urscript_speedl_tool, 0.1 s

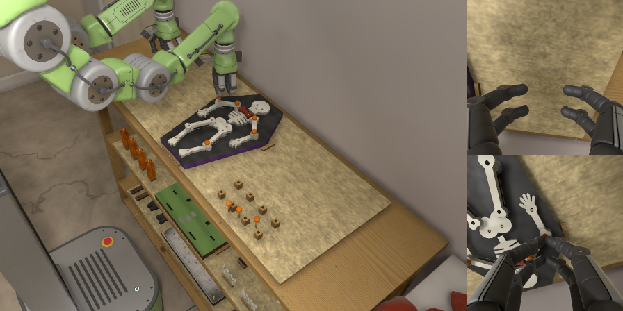R -15 809 1059, 0 100 -1, -30 1 95, 0, tips 19 -6 147, 18 7 148, -18 8 147, -18 -6 147. L -202 791 1207, 1 100 0, -70 0 71, 50, tips 18 33 132, 18 -33 132, -18 -33 132, -18 33 132. Base. Camera 893, 1 72 69, 100 -2 0

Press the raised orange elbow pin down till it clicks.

speedl(in_tool([0.000, 0.000, 0.031, 0.00, 0.00, 0.00]), a=5) # right
rq_move(255) # right
set_thumb([0.000, 0.030, -0.020]) # right
set_index([0.000, -0.041, -0.020]) # right
set_middle([0.000, -0.043, -0.020]) # right
set_ring([0.000, 0.041, -0.020]) # right
speedl(in_tool([0.000, 0.000, 0.000, 0.00, 0.00, 0.00]), a=5) # left
rq_move(154) # left
set_thumb([0.000, 0.000, 0.000]) # left
set_index([0.000, 0.000, 0.000]) # left
set_middle([0.000, 0.000, 0.000]) # left
set_ring([0.000, 0.000, 0.000]) # left
set_base([0.000, 0.000, 0.00])
